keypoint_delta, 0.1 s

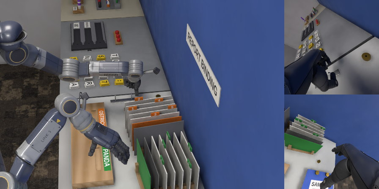R -116 995 1054, 0 100 0, 99 0 -12, 96, tips 15 -12 123, 21 106 124, 4 106 125, -13 107 122, -28 104 102. L -38 1231 1747, 0 100 0, 16 0 -99, 14, tips 17 -26 106, 18 -67 108, 6 -44 74, -10 -40 66, -21 -39 59. Base. Camera 2135, 0 58 81, 100 0 0

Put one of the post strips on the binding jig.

R500500500 L499500500t500500500i500500500m500500500r500500500l500500500
